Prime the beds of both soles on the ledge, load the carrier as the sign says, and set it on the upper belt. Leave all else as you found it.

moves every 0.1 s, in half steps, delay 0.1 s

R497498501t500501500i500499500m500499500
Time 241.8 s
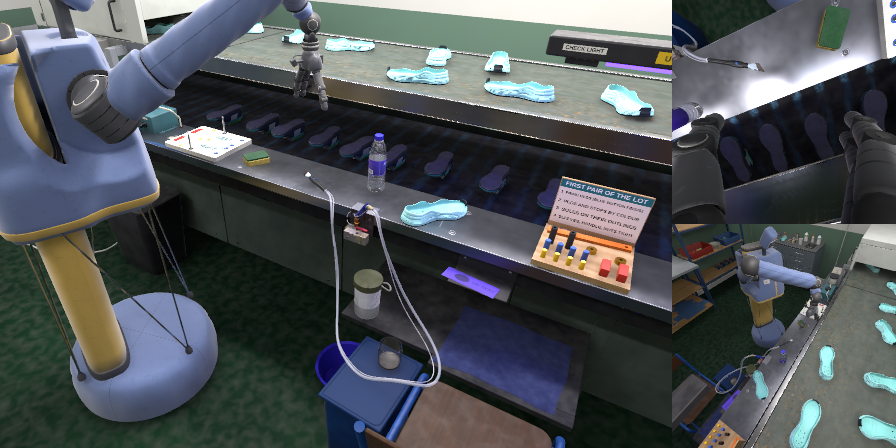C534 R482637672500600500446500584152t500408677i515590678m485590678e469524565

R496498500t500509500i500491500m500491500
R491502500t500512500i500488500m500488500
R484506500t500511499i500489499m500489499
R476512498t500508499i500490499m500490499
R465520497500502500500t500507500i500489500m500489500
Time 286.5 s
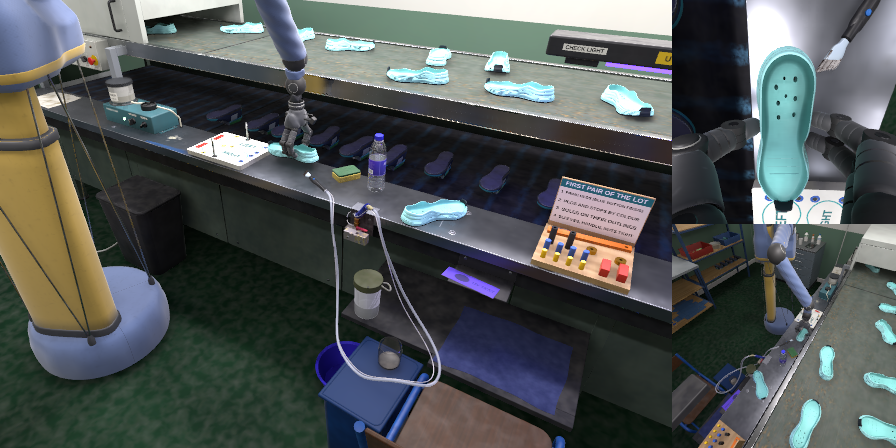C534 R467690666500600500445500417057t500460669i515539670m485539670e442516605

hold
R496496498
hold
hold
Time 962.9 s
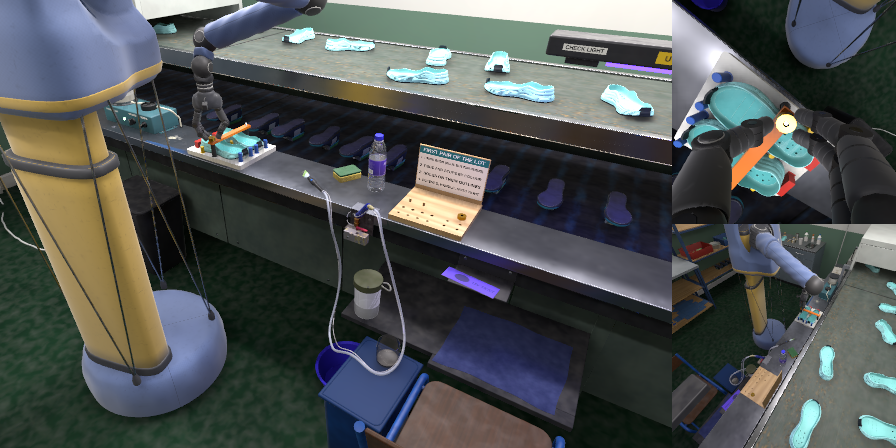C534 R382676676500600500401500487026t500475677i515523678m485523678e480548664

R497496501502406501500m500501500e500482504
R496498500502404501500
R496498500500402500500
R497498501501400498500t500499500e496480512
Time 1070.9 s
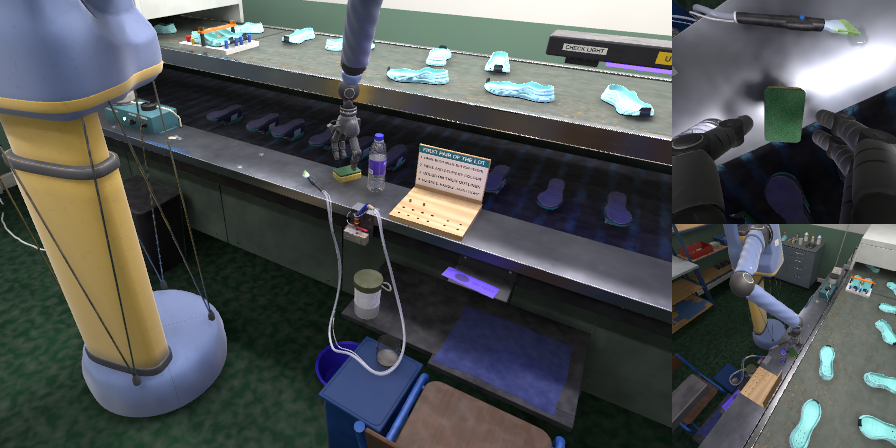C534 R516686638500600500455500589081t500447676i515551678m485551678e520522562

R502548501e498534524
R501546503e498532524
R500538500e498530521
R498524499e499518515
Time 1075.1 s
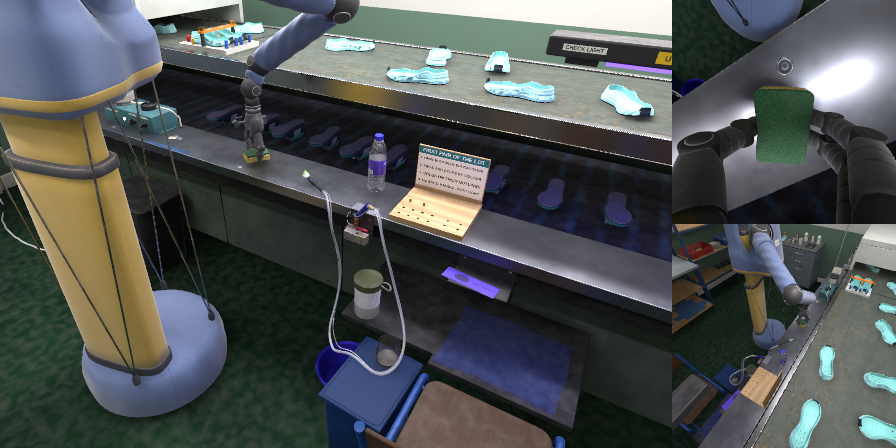C534 R426696671500600500459500591052t500462676i515537678m485537678e504549628

R498508499
R496502498
hold
hold
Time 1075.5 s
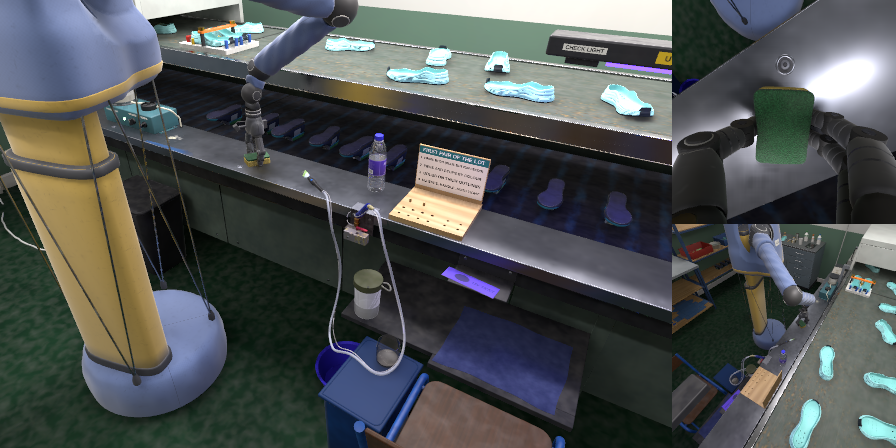C534 R426699671500600500459500591052t500462676i515537678m485537678e503551628

hold
Rt500502500i500499500m500499500
Rt500495500i500505500m500505500
Rt500488500i500512500m500512500
Rt500486500i500513500m500513500
Rt500489500i500511500m500511500
Rt500495500i500505500m500506500
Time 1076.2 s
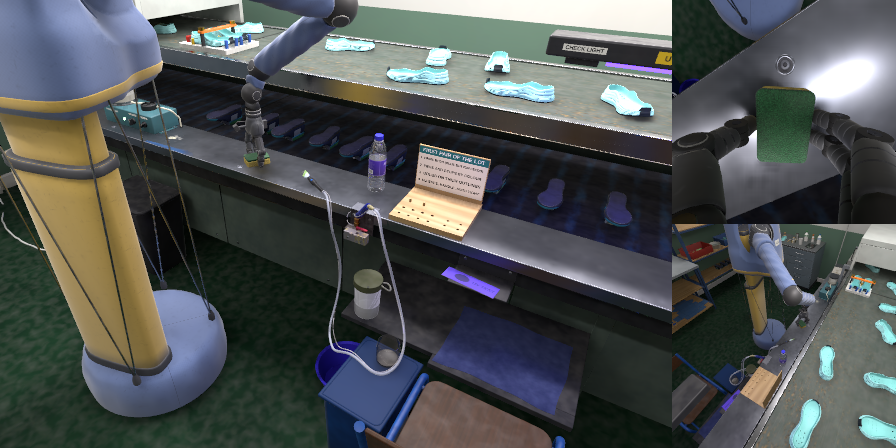C534 R426699671500600500459500591072t500452676i515546678m485546678e503551628

Rm500502500
hold
R498490499
R498478499
R500456496500498500500
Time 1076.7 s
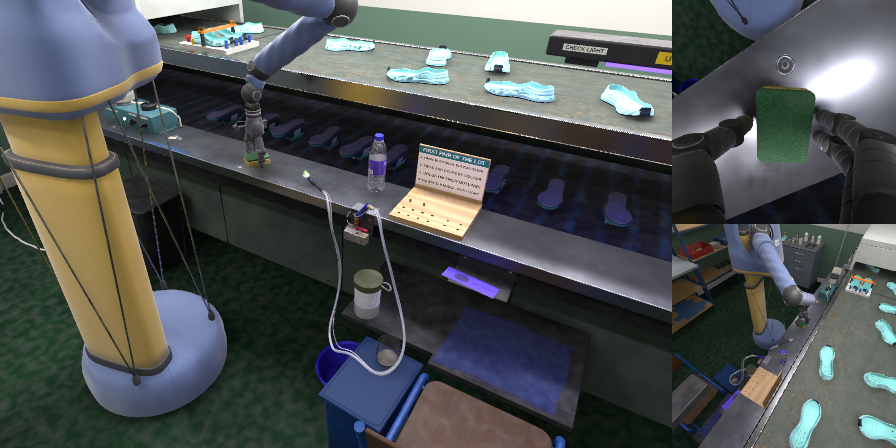C534 R426699671500600500459500591082t500447676i515551678m485551678e503551627

R503428490500492500500e518456483
R513424475500478500500e524446472
R526440453500456500500
R535460435500440500500
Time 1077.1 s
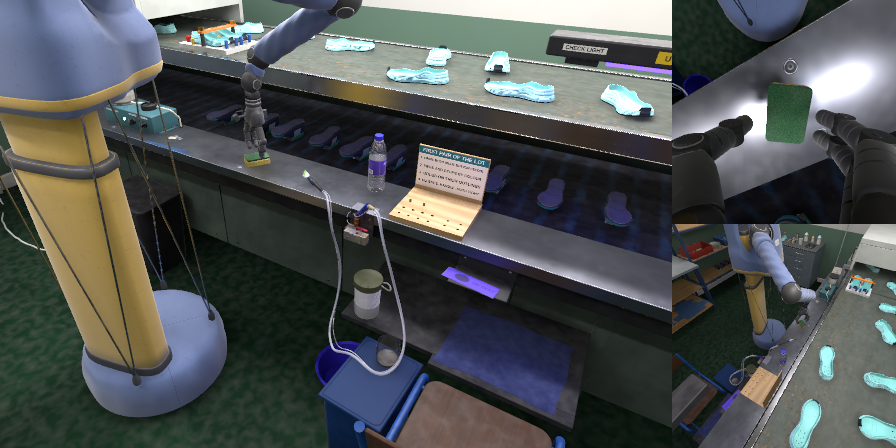C534 R427686669500600500452500588082t500447676i515551678m485552678e507543624

R541468429500436500500
R539474432501438498500
R533476438499442497500e526472427
R525480450498452499500e517474443
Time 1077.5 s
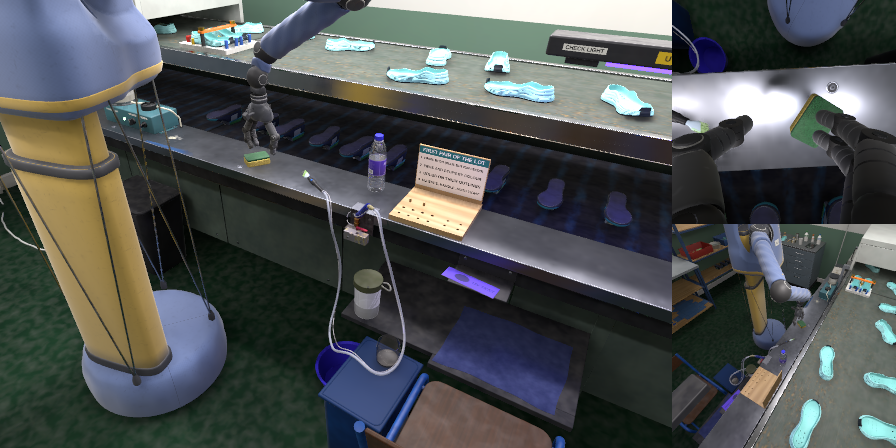C534 R435680655500600501419499559082t500447676i515551678m485552678e514536607

R518486467498468499500
R509492480500484500500
R502494492500494500500
hold
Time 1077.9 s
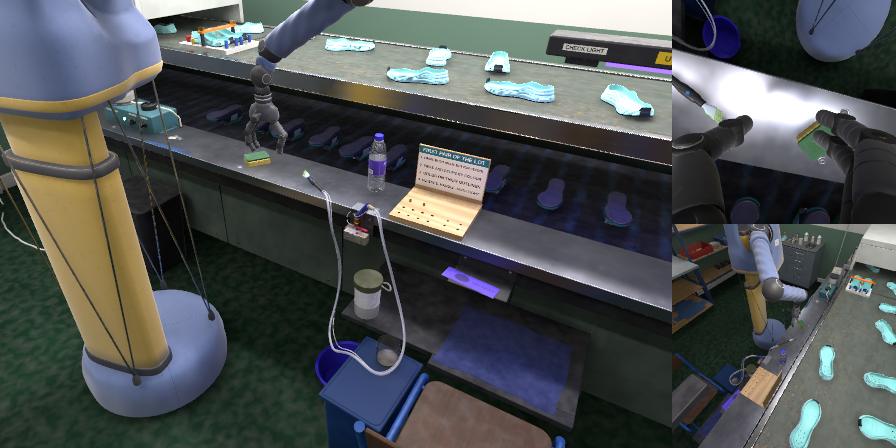C534 R440677647500600500407500536082t500447676i515551678m485551678e517532598

hold
hold
B500498500
B498493500
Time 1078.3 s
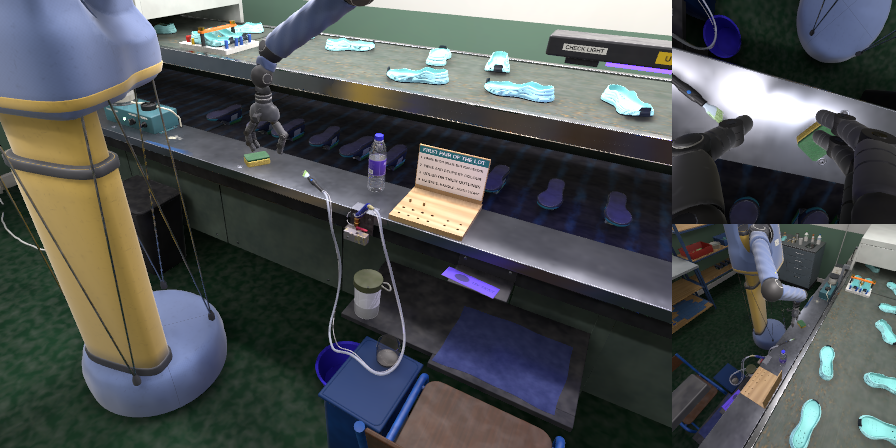C534 R440677647500600500407500536082t500447676i515551678m485552678e517532598

R498498499 B496486500
B494479500
B493472500
B491466500
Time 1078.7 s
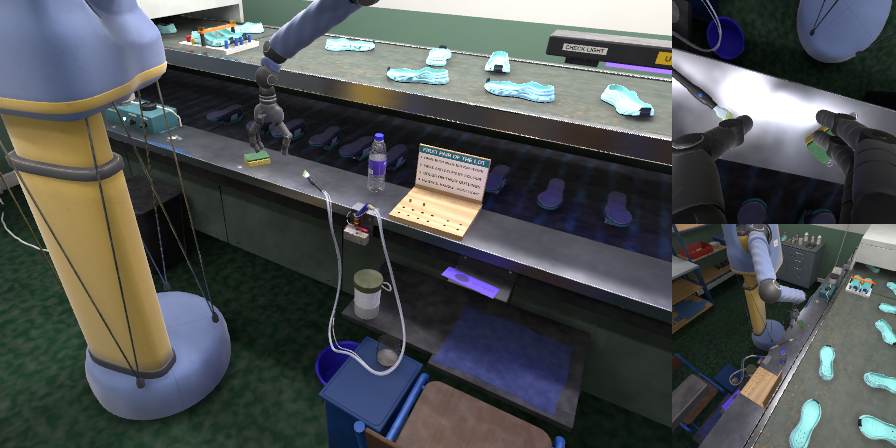C534 R446677643500600500407500536082t500447676i515551678m485552678e521532594

B490462500
B489458499
B488456499
B488456499
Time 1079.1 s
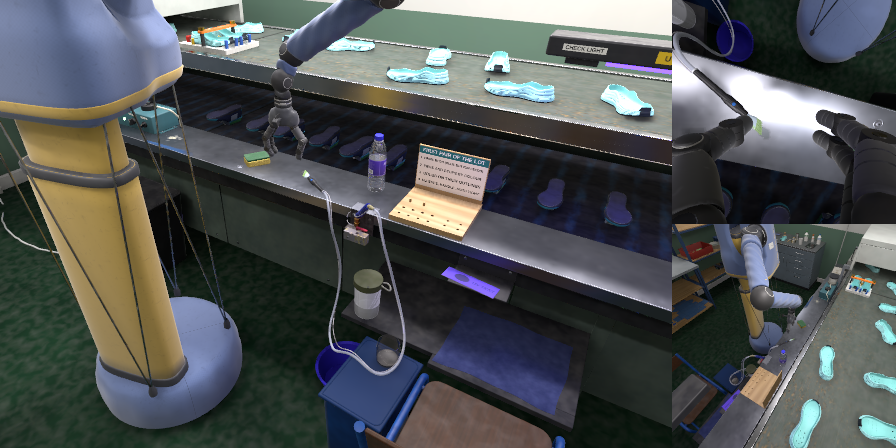C534 R461677634500600500407500536082t500447676i515551678m485551678e535532585

B489458500
B489460499
B490464499
B492469500
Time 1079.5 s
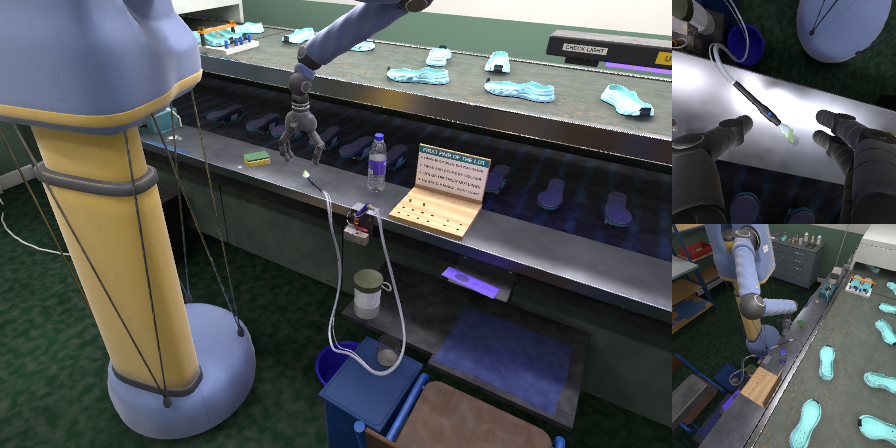C534 R476677624500600500407500536082t500447676i515551678m485551678e551532575

B494475500
B495483500
B497490500
hold
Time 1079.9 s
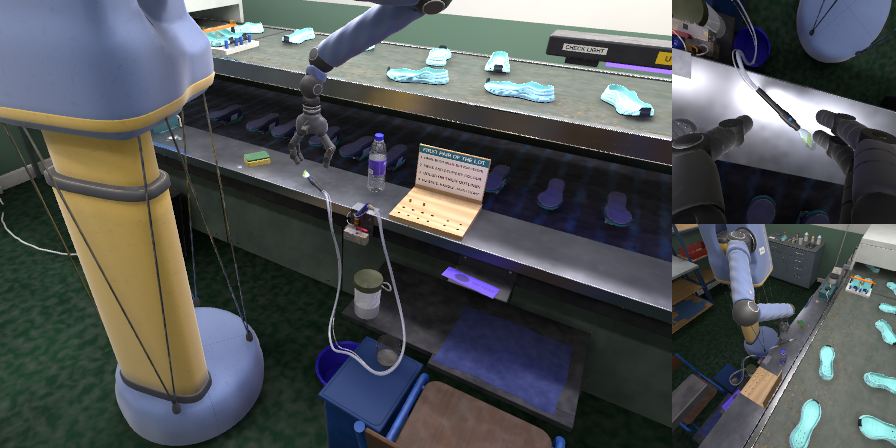C534 R484677618500600500407500536082t500447676i515551678m485551678e560532569

hold
hold
hold
hold
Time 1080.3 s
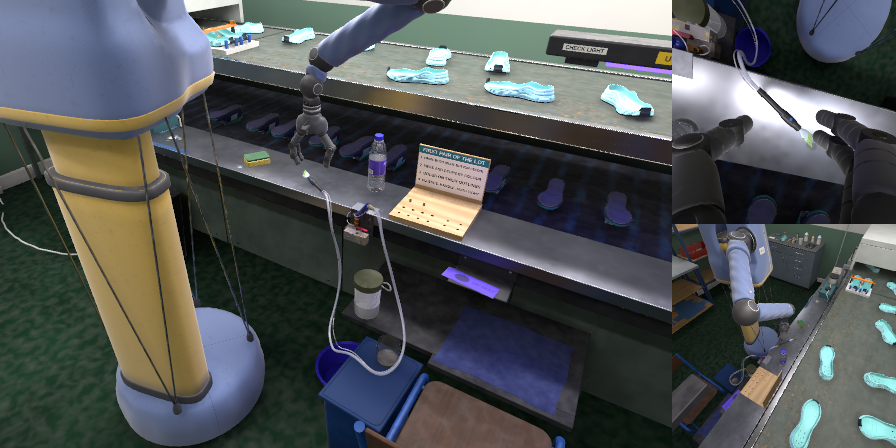C534 R484677618500600500407500536082t500447676i515551678m485552678e561532569

R507496488500494500500t500497500i500504500m500503500
R513494475500486500500t500491500i500509500m500509500
R529492454500472500500i500509500
R543490433500460500500e515492381
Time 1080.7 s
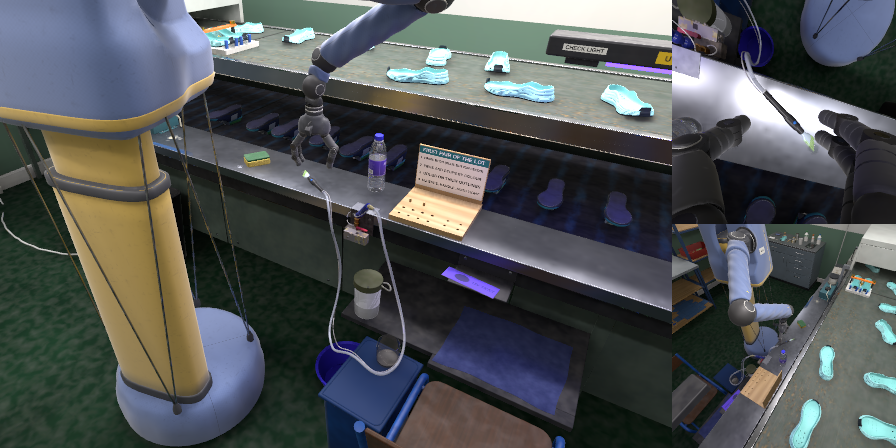C534 R487676615500600500404500529092t500442677i515557678m485557678e561531565

R558488413501450498500e513488346
R567488402503444499500e504472338
R574488406503440499500
R579490413500438500500
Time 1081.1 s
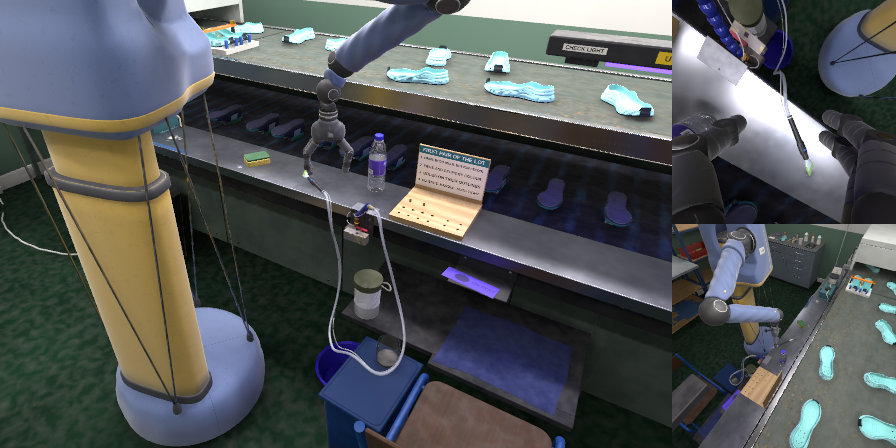C534 R500674596500600500400500492099t500438677i515560678m485560678e563527537

R588494422498436499500
R594496432501438498500
R603500444501438498500
R608504456501440498500
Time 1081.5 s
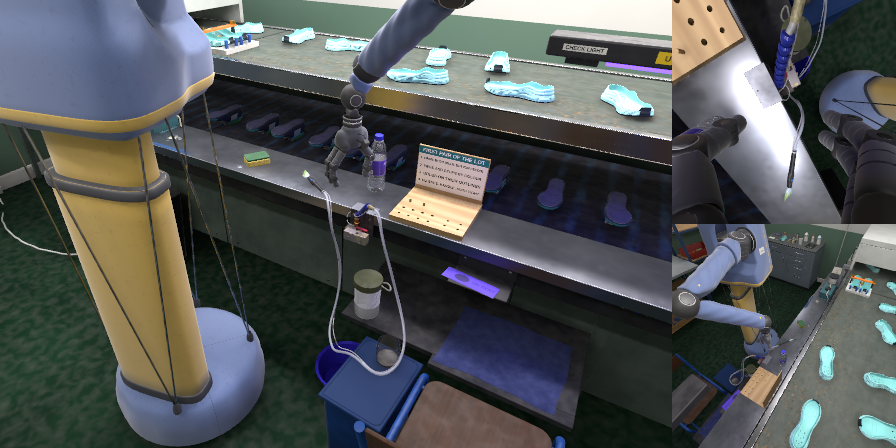C534 R519674580500600500414500449099t500438677i515560678m485560678e560521508

R612510486501450498500
R610518514501464498500
R600524550499480497500
R586526567
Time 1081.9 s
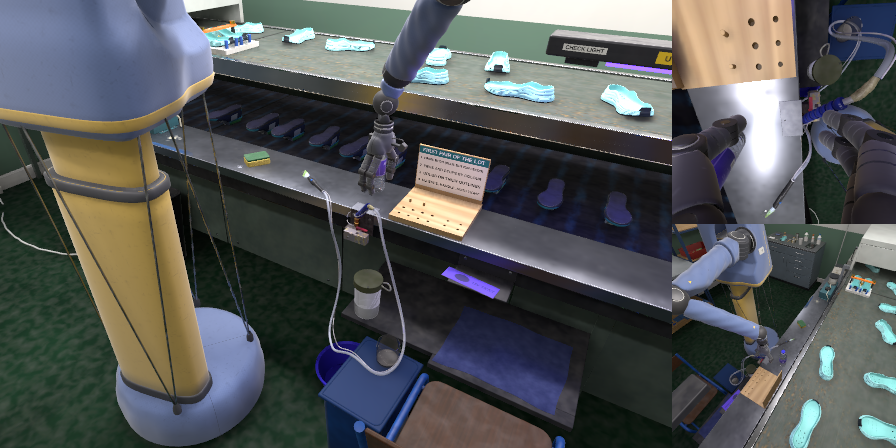C534 R543677579499600500435500424099t500438677i515560678m485560678e557518498

R568534568
R548544553501500498500
R526554532e514520571
R507558513
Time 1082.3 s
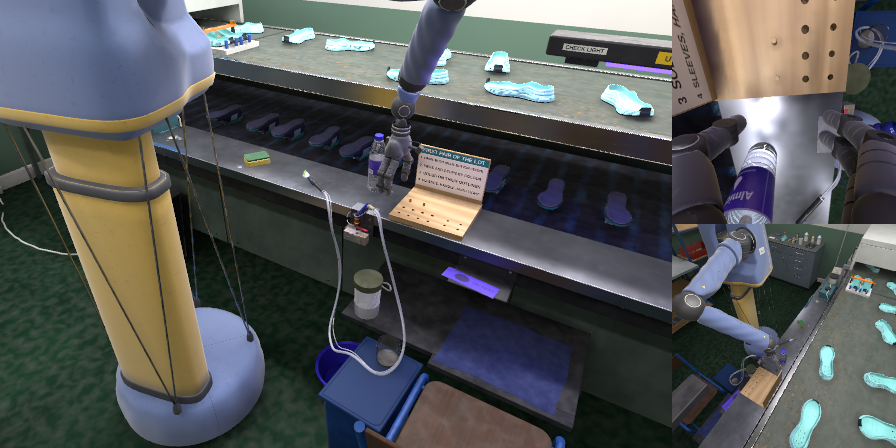C534 R557686591499600500436499423099t500438677i515560678m485560678e561522513

R498550504
R495542497
R496528498
R496516500
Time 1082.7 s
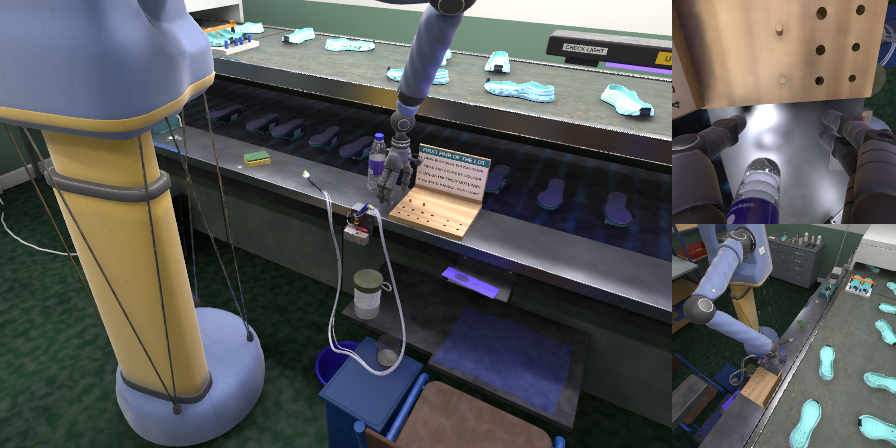C534 R557697593500600500437500423100t500438677i515560678m485560678e562526523

R496506498500500500500e499512502
Re499508497
hold
hold
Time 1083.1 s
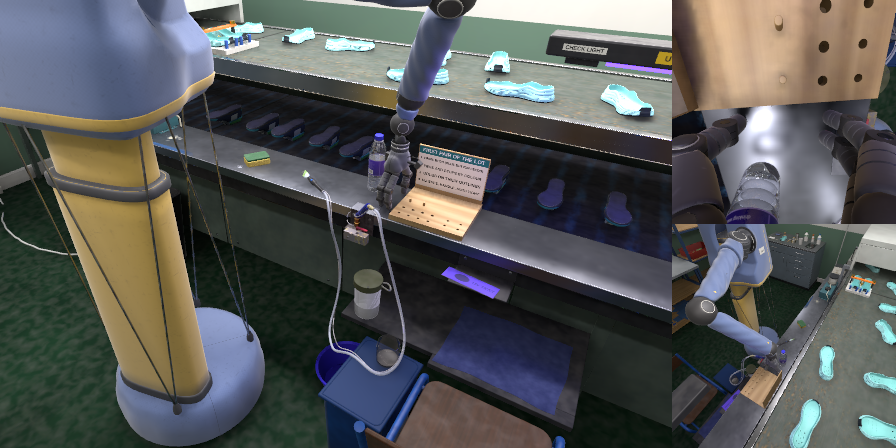C534 R557699593500600500437500423100t500438677i515560678m485560678e562528524

hold
R501496498
R505496496
R509496491
R513496489
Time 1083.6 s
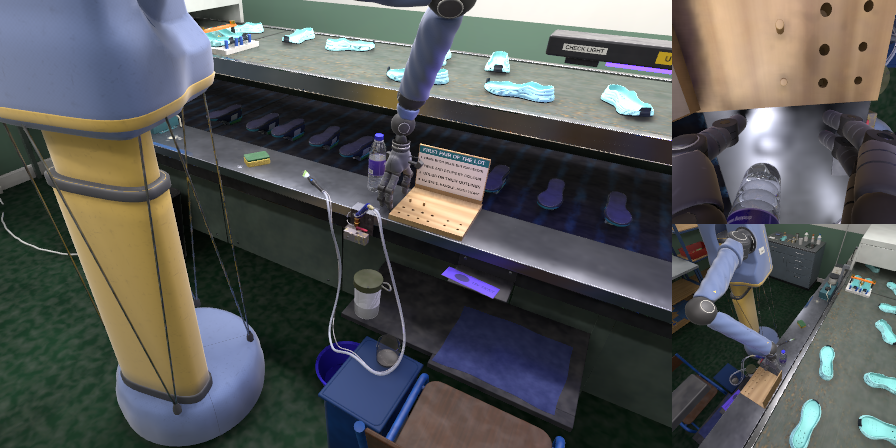C534 R558698592500600500437500423100t500438677i515560678m485560678e562527523

R519496485
R526496482
R534498475
R540498472
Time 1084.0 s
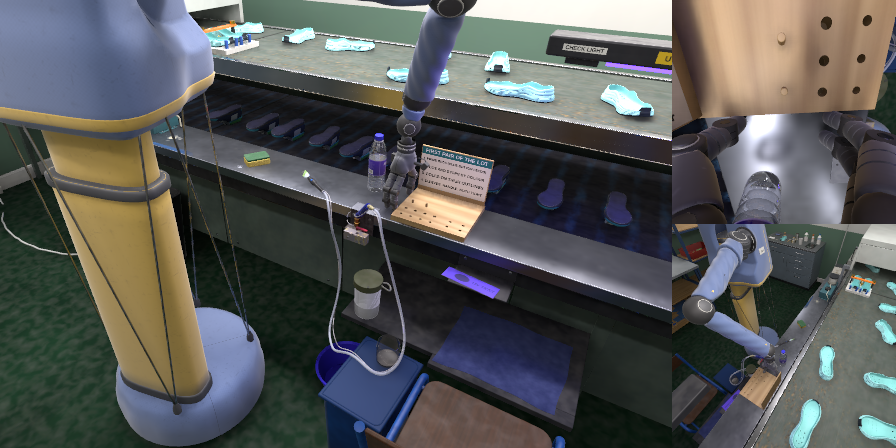C534 R562698589500600500437500422100t500438677i515561678m485560678e562527521

R547498468
R553498465
R558496461
R560496460
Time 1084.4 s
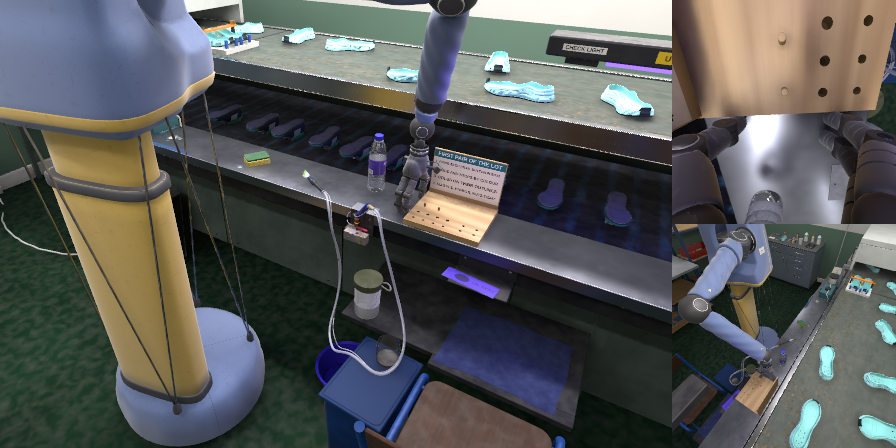C534 R572698583499600500437500423100t500438677i515561678m485560678e561526517

R563496459
R563496459t500499500
R564496457
R564496457
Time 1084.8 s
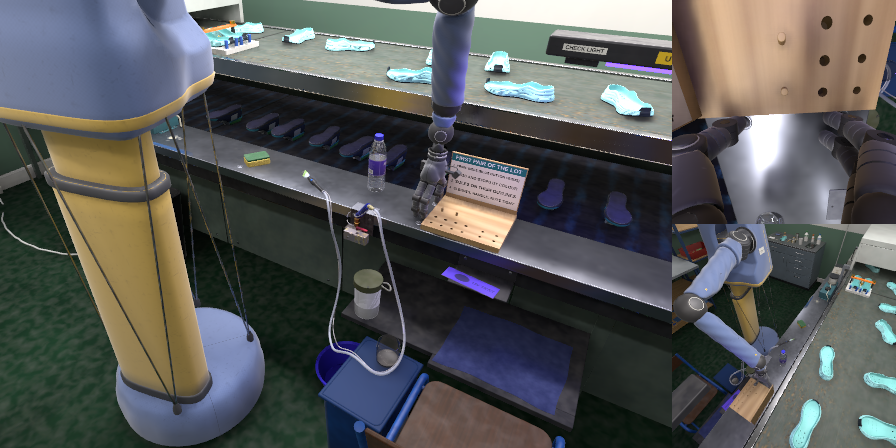C534 R586698575499600500437500423100t500438677i515561678m485560678e561524514

R564498457i500499501
R563498459
R561496458
R561496458i500499500
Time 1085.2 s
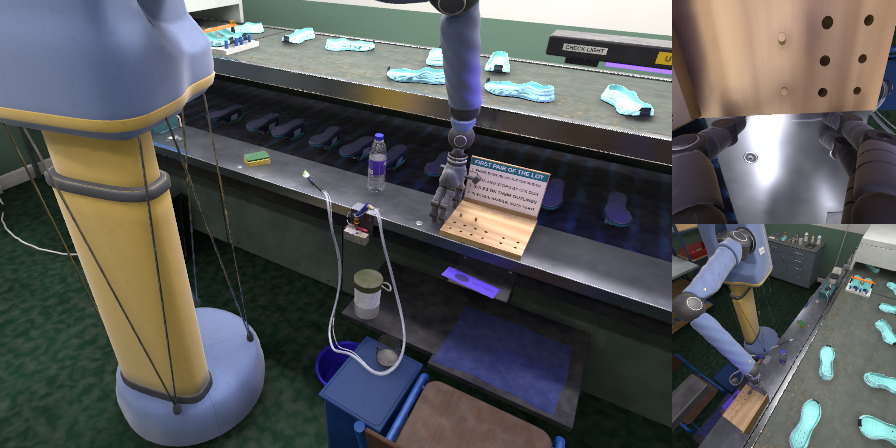C534 R599698566499600500437500423100t500438677i515561679m485560678e560524512

R563496459
R563496459
R561496458
R561496458e505512525
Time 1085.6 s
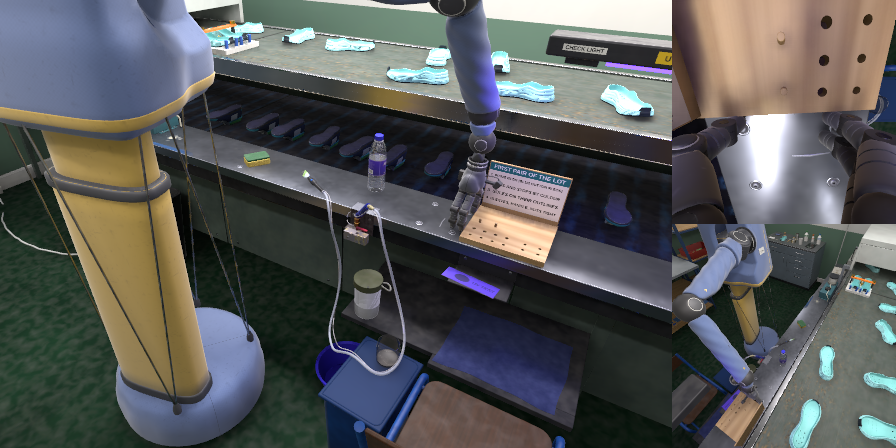C534 R613698557499600500437500423100t500438677i515560679m485560678e560525512

R562496461e505514532
R564496462i500500499e503522529
R561496458
R560498457
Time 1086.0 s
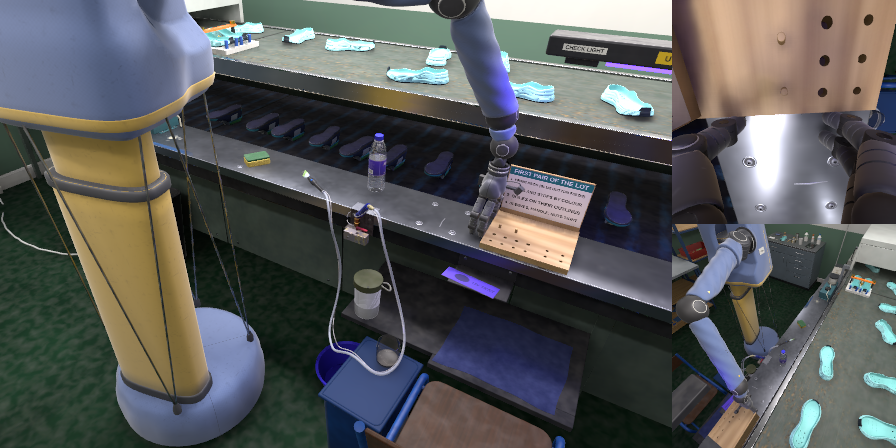C534 R626698549499600500437500423100t500437677i515560678m485560678e561526515

R560496460t500501500
R560496460i500501500
R562496456
R560496460
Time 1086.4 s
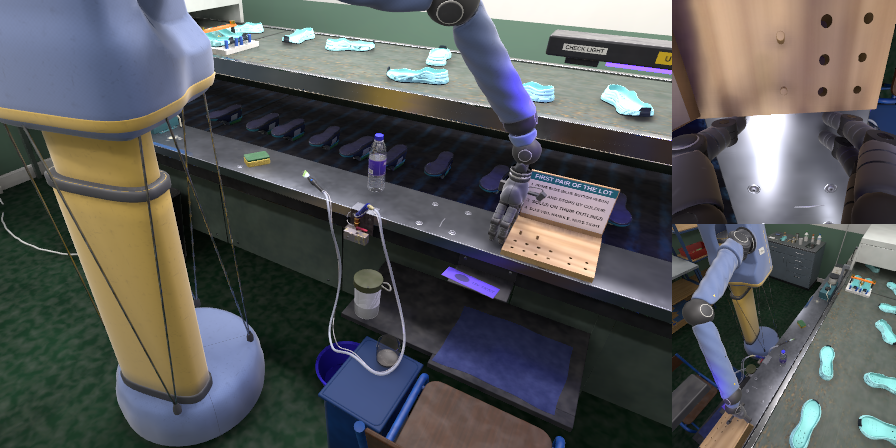C534 R639698540499600500437500423100t500438676i515560678m485560678e561531519

R554496463
R545496467
R538496473i500500501
R530496478
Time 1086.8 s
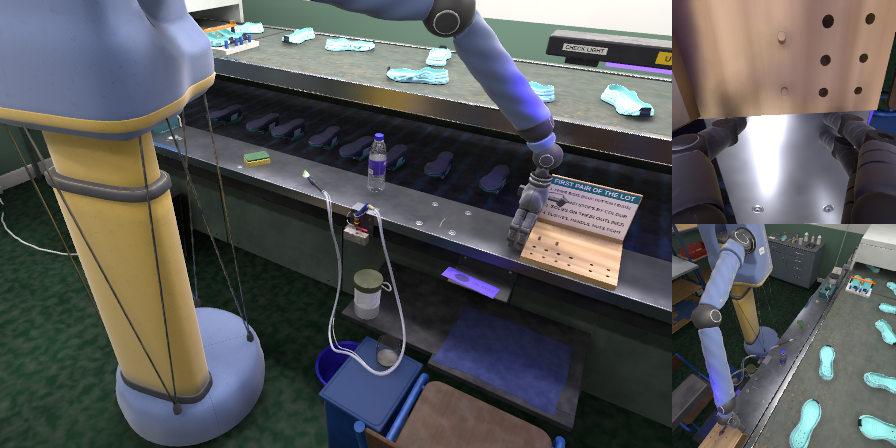C534 R651698533499600500437500423100t500438677i515561678m485560678e561538525

R519496485
R510496490t500499500i500499500
R503496495
hold
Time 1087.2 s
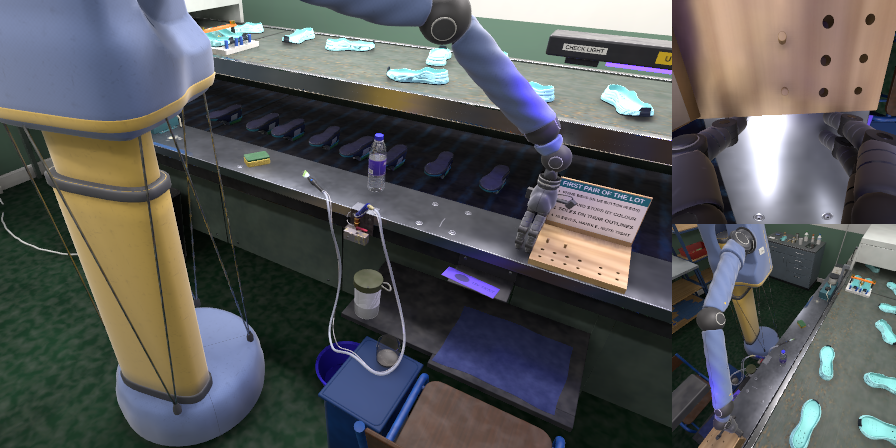C534 R655698530499600500437499423100t500438677i515561678m485560678e560542528

Ri500499500
hold
hold
R485494508t500495500i500504500m500504500
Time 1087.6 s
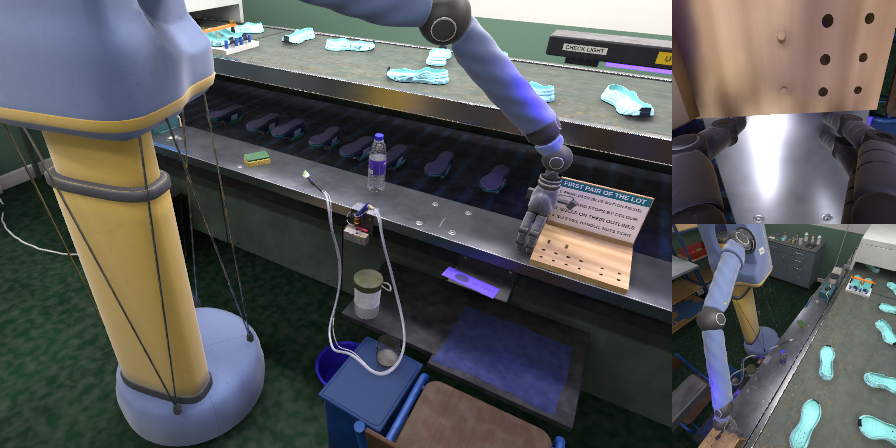C534 R655698530500600500437499423100t500438677i515561678m485560678e560542528

R472492514t500493500i500505500m500506500
R448486529t500495500i500506500
R427482538t500499500i500503500m500502500
R410476544i500501500
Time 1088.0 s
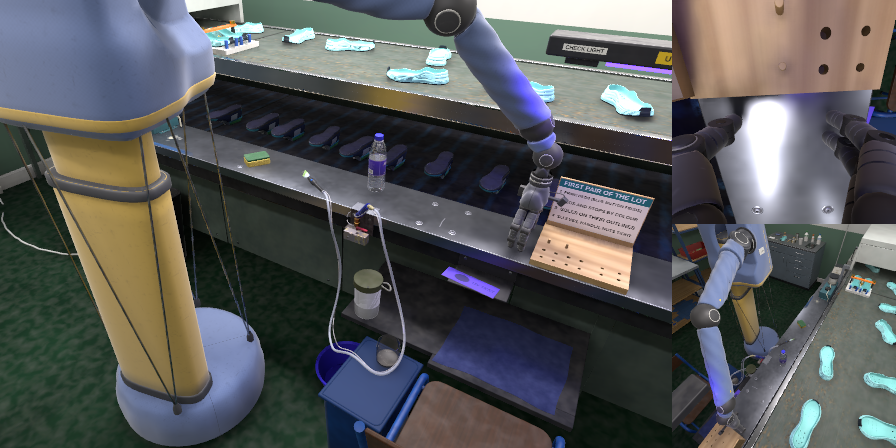C534 R648697534500600500437500423111t500432677i515566678m485566678e561537524

R402474547
R397472544
R395470539
R394466531
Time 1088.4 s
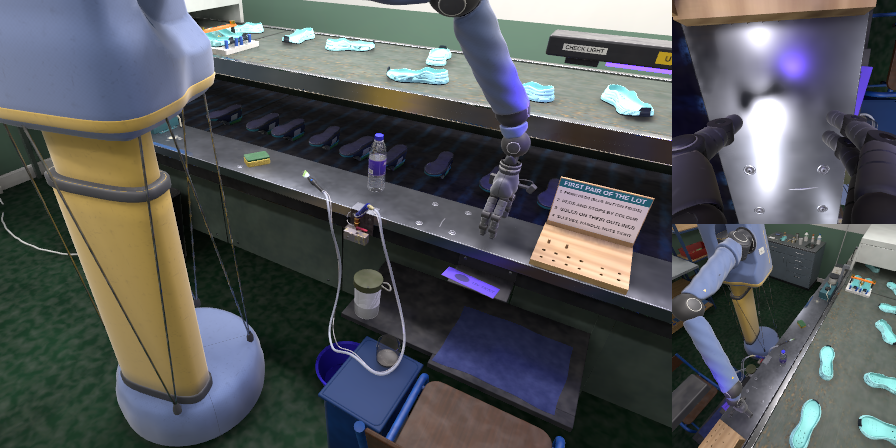C534 R628693544501600500437500423110t500433677i515566678m485566678e560525510

R394460527
R396456521
R397454514
R405456508
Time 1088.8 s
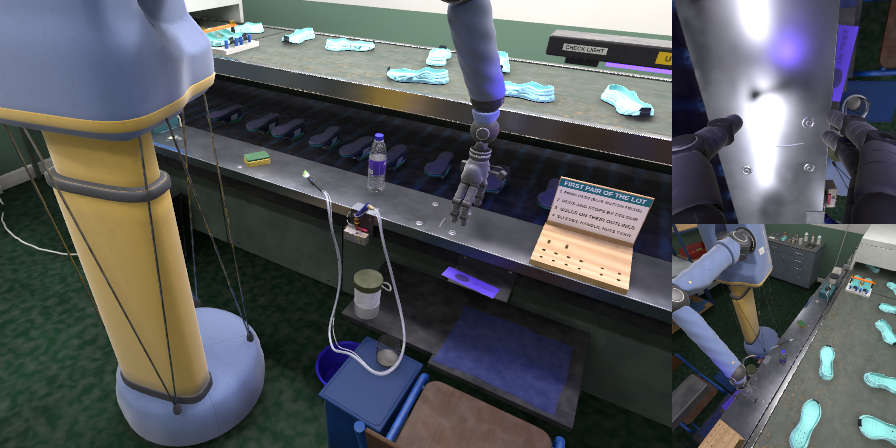C534 R606685550501600500437501423110t500433677i515566678m485566678e557516497

R416460504
R432466504
R447474501e490500472
R465480502
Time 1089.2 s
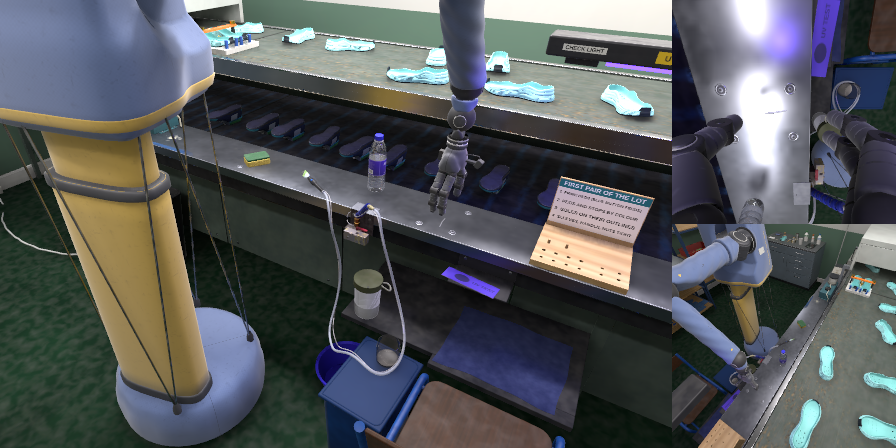C534 R590677551501600500437500423110t500433677i515566678m485566678e553511488

R477486501
hold
hold
hold
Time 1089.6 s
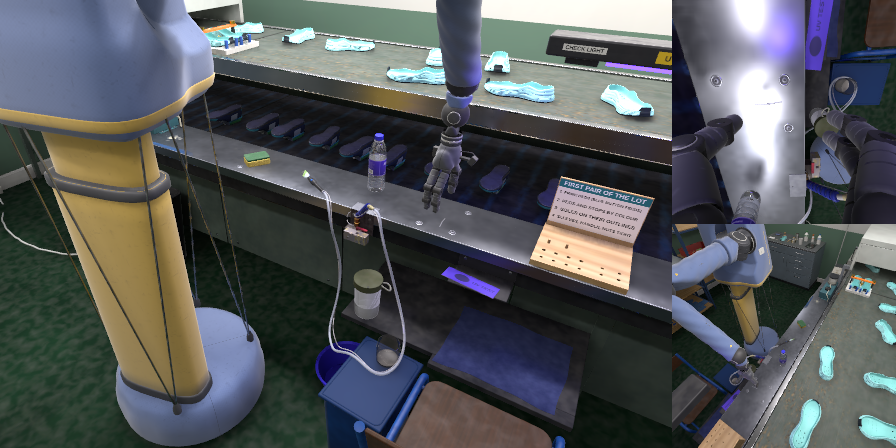C534 R586675552500600500437500423110t500433677i515566678m485566678e551510484

hold
hold
hold
hold
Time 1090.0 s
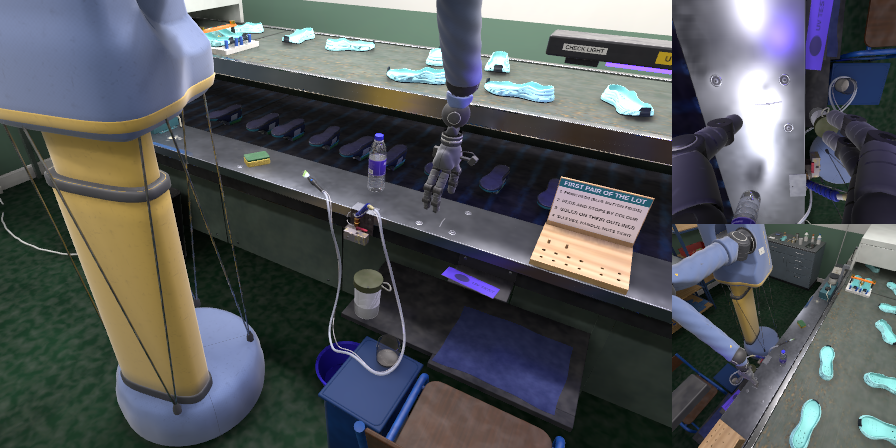C534 R586675552500600500437500423110t500433677i515566678m485566678e551511484

hold
hold
hold
hold
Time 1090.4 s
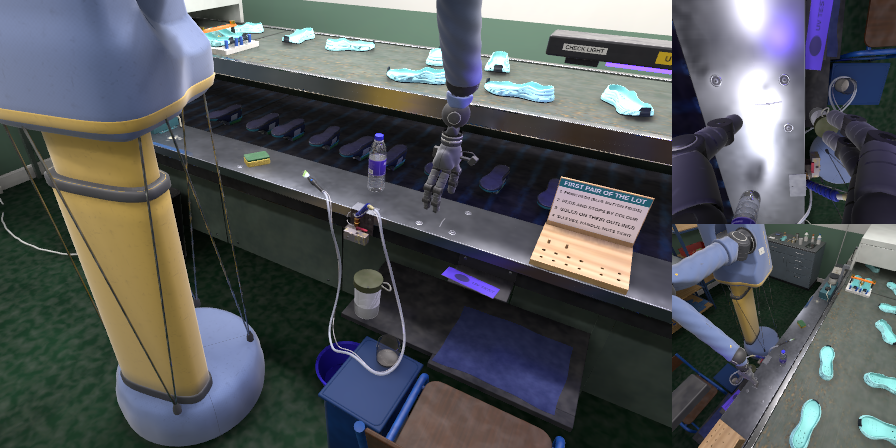C534 R586675552500600500437500423110t500433677i515566678m485566678e551511484

done
